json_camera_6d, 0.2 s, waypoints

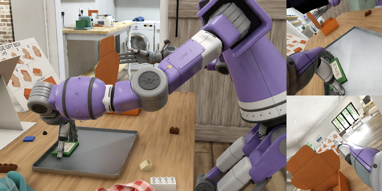R -52 -166 1594, -54 42 -73, -84 -22 50, 29, tips 56 104 74, 27 143 96, 4 153 102, -18 145 97. L -239 161 1030, -1 95 30, -15 30 -94, 96, tips 15 13 123, 21 -106 124, 4 -107 125, -13 -107 122. Base. Camera 1248, 1 -96 -29
{"right": {"position": [-0.052, -0.166, 1.594], "rotation": [-0.049, -0.880, -0.473, -0.839, -0.220, 0.498], "gripper": 0.029, "thumb": [0.056, 0.104, 0.074], "index": [0.027, 0.143, 0.096], "middle": [0.004, 0.153, 0.102], "ring": [-0.018, 0.145, 0.097]}, "left": {"position": [-0.239, 0.161, 1.030], "rotation": [0.988, 0.052, -0.146, -0.155, 0.299, -0.942], "gripper": 0.096, "thumb": [0.015, 0.013, 0.123], "index": [0.021, -0.106, 0.124], "middle": [0.004, -0.107, 0.125], "ring": [-0.013, -0.107, 0.122]}, "base": [0.000, 0.000, 0.000]}

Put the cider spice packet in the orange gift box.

{"right": {"position": [-0.052, -0.166, 1.594], "rotation": [-0.049, -0.880, -0.473, -0.839, -0.220, 0.498], "gripper": 0.029, "thumb": [0.056, 0.104, 0.074], "index": [0.027, 0.143, 0.096], "middle": [0.004, 0.153, 0.102], "ring": [-0.018, 0.145, 0.097]}, "left": {"position": [-0.239, 0.161, 1.030], "rotation": [0.988, 0.052, -0.146, -0.154, 0.299, -0.942], "gripper": 0.088, "thumb": [0.015, 0.003, 0.125], "index": [0.021, -0.097, 0.126], "middle": [0.004, -0.096, 0.126], "ring": [-0.013, -0.095, 0.122]}, "base": [0.000, 0.000, 0.000]}
